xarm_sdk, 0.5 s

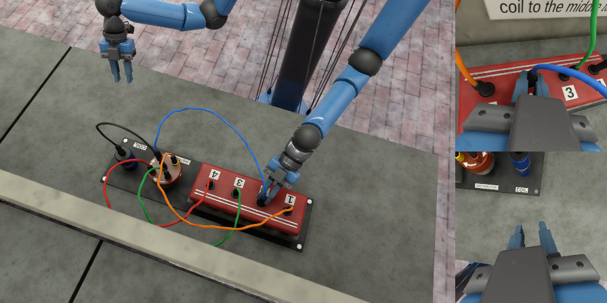R 436 -562 222, 42 10 -90, 25 -97 1, 30. L 662 -12 142, 73 -28 -62, -36 -93 0, 16. Base. Camera 929 -72 1007, -40 -10 -91, -30 95 3
right.set_servo_cartesian([435.6, -562.4, 222.3, 179.6, -25.7, 14.8])
right.set_gripper_position(270)
left.set_servo_cartesian([661.5, -12.1, 141.5, -179.7, -51.8, -21.6])
left.set_gripper_position(145)
base.move(0.0, 0.0, 0.0)

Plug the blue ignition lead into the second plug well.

right.set_servo_cartesian([436.2, -562.6, 221.7, 179.6, -25.7, 14.8])
left.set_servo_cartesian([656.0, -10.5, 105.1, -180.4, -47.5, -21.5])
left.set_gripper_position(0)
base.move(-0.1, 0.1, 0.0)
